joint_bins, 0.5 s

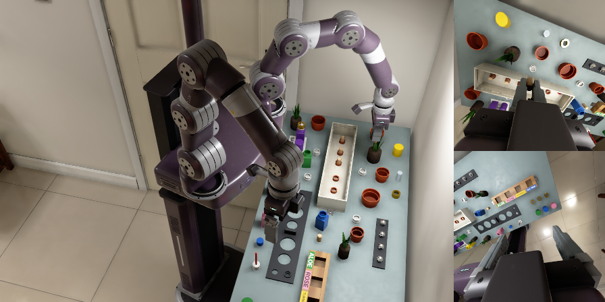R joints 13 -2 6 124 0 52 -13, 329 -250 1228, 0 0 -100, 0 -100 0, 94. L joints 35 26 46 79 0 28 -13, 385 415 989, 1 0 -100, 39 -92 0, 15. Torso joints 853. Base. Camera 624 -916 2210, -39 59 -71, 86 51 -5

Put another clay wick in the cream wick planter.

128 126 128 129 128 128 128 255 129 127 128 129 129 127 127 32 128 77 158 95
